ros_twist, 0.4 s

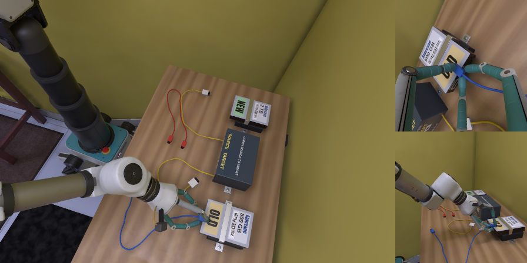R 688 -275 63, 69 4 -72, -72 -5 -69, 18, tips 0 -18 200, 11 8 199, -11 9 199. Camera 661 -392 781, -10 47 -87, 93 35 8

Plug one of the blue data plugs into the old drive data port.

twist: {linear: {x: -0.002, y: -0.002, z: -0.009}, angular: {x: 0.01, y: -0.32, z: -0.01}}
gripper: {position: 0.019}
thumb: {thumb_x: 0.000, thumb_y: 0.003, thumb_z: -0.002}
index: {index_x: 0.013, index_y: 0.000, index_z: 0.003}
middle: {middle_x: -0.012, middle_y: -0.002, middle_z: 0.002}
